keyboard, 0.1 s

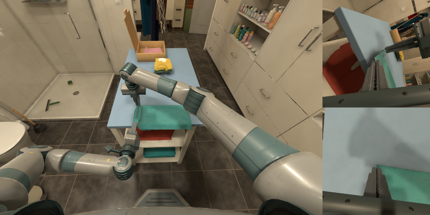R -149 595 531, 0 99 14, 100 0 3, 3. L -150 607 377, -2 31 95, 23 -92 30, 3. Base. Head 0 50. Camera 637, 0 77 64, 100 0 0

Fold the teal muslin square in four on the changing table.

R> d6 r5 L> d6 r5 s1 e1 j3
